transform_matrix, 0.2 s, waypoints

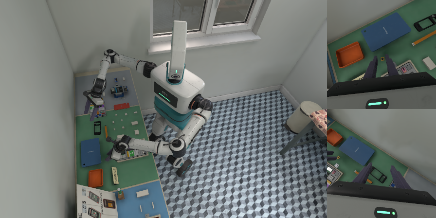R 528 -336 982, 50 -3 -87, -7 -100 -1, 70. L 596 -58 865, 33 -41 -85, -78 -62 0, 29. Base. Camera 824 588 2122, -48 -42 -77, -70 71 5
right matrix: 0.863 -0.067 0.500 0.528 -0.061 -0.998 -0.028 -0.336 0.501 -0.006 -0.865 0.982; gripper: 0.070
left matrix: 0.530 -0.781 0.330 0.596 -0.664 -0.624 -0.412 -0.058 0.528 -0.001 -0.849 0.865; gripper: 0.029
base: 0.000 0.000 0.000

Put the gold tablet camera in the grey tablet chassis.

left matrix: 0.524 -0.787 0.326 0.597 -0.669 -0.617 -0.415 -0.061 0.528 -0.001 -0.849 0.858; gripper: 0.030
